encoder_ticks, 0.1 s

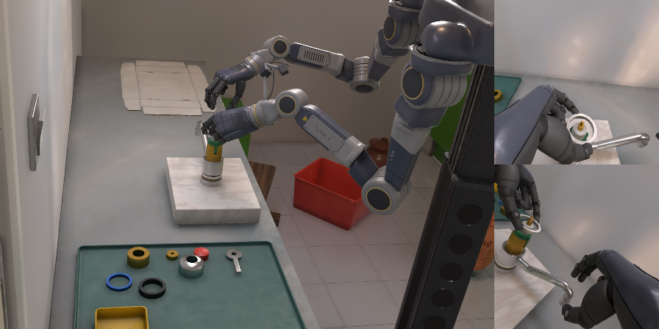R joints 70 46 -78 94 71 -49 -30, 548 -209 201, 27 21 -94, 74 57 34, 46, tips 15 17 124, 24 77 125, 7 77 125, -10 40 66, -21 39 60. L joints -59 16 32 100 -22 -59 73, 534 -34 206, 38 -61 -69, -85 -53 0, 34, tips 15 -12 124, 15 -77 125, 6 -44 65, -10 -42 58, -21 -41 52. Torso joints 694. Base. Camera 375 1434 884, 4 -89 -46, -99 -11 11
2839,2575,1161,3117,2860,1488,1707,46,15,17,124,24,77,125,7,77,125,-10,40,66,-21,39,60,1378,2233,2415,3187,1803,1381,2883,34,15,-12,124,15,-77,125,6,-44,65,-10,-42,58,-21,-41,52,694,0,0,2048

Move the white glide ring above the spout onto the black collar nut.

2839,2576,1161,3118,2860,1487,1709,46,15,16,124,23,77,125,7,77,125,-10,40,67,-21,39,60,1375,2277,2439,3230,1807,1315,2828,18,15,-19,124,16,-70,125,6,-44,64,-10,-42,58,-21,-41,52,694,0,0,2048
